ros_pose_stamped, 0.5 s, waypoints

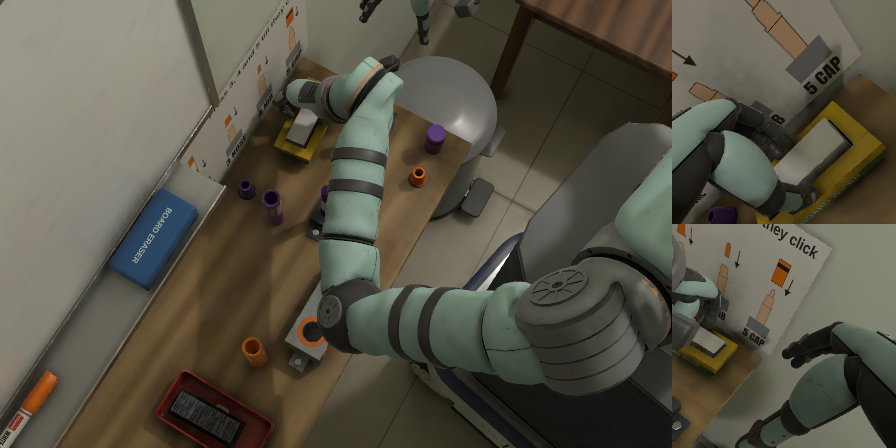R 512 -21 135, -10 32 -94, 95 30 0, 79, tips 12 -6 104, 17 85 105, 3 85 105. L 541 134 44, 0 1 -100, -95 -30 -1, 37, tips 13 -14 104, 18 -64 105, 3 -64 105. Base. Camera 136 515 1234, 21 -23 -95, -74 -67 0
right_pose: {position: {x: 0.5124, y: -0.0209, z: 0.1348}, orientation: {x: -0.583, y: -0.794, z: -0.102, w: 0.138}}
right_gripper: {position: 0.0792}
right_thumb: {thumb_x: 0.0125, thumb_y: -0.0065, thumb_z: 0.1045}
right_index: {index_x: 0.0173, index_y: 0.0852, index_z: 0.1054}
right_middle: {middle_x: 0.0029, middle_y: 0.0854, middle_z: 0.1054}
left_pose: {position: {x: 0.5405, y: 0.1345, z: 0.0438}, orientation: {x: -0.808, y: 0.590, z: 0.000, w: 0.004}}
left_gripper: {position: 0.0370}
left_thumb: {thumb_x: 0.0128, thumb_y: -0.0142, thumb_z: 0.1043}
left_index: {index_x: 0.0179, index_y: -0.0640, index_z: 0.1054}
left_middle: {middle_x: 0.0030, middle_y: -0.0637, middle_z: 0.1052}
base: {forward: 0.0000, left: 0.0000, turn_left: 0.000}

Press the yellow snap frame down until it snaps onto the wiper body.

right_pose: {position: {x: 0.5126, y: -0.0209, z: 0.1345}, orientation: {x: -0.583, y: -0.794, z: -0.102, w: 0.139}}
right_gripper: {position: 0.0794}
right_thumb: {thumb_x: 0.0125, thumb_y: -0.0072, thumb_z: 0.1045}
right_index: {index_x: 0.0174, index_y: 0.0852, index_z: 0.1054}
right_middle: {middle_x: 0.0029, middle_y: 0.0861, middle_z: 0.1054}
left_pose: {position: {x: 0.5398, y: 0.1343, z: 0.0276}, orientation: {x: -0.808, y: 0.590, z: 0.002, w: 0.003}}
left_gripper: {position: 0.0374}
left_thumb: {thumb_x: 0.0130, thumb_y: -0.0137, thumb_z: 0.1044}
left_index: {index_x: 0.0179, index_y: -0.0640, index_z: 0.1055}
left_middle: {middle_x: 0.0041, middle_y: -0.0646, middle_z: 0.1051}
base: {forward: -0.0001, left: 0.0001, turn_left: 0.000}
